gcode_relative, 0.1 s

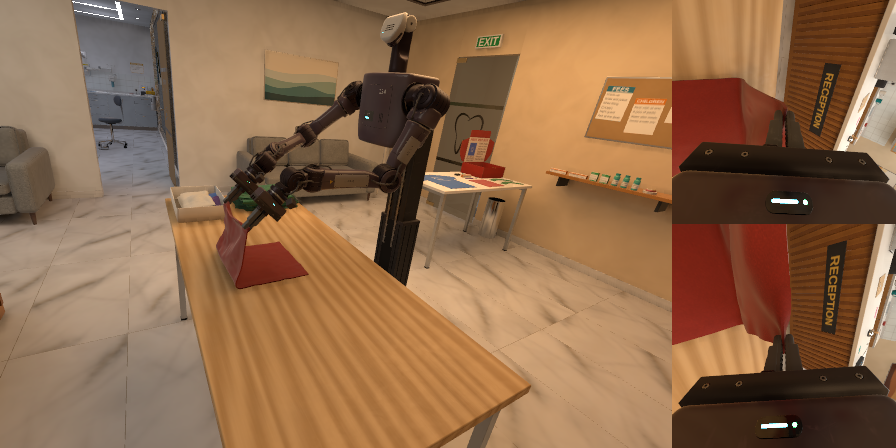R 687 -120 1017, 71 0 -71, 71 0 71, 4. L 692 140 1018, 71 0 -71, 71 0 71, 4. Base. Camera 983 1069 1423, -52 -77 -36, -85 52 11

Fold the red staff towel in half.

T1 G91 G1 X-9.7 Y0.3 Z-7.8 A0.1 B0.4 C-0.1 S1.0
T2 G91 G1 X-9.5 Y0.6 Z-7.7 A0.1 B0.4 C-0.2 S1.0
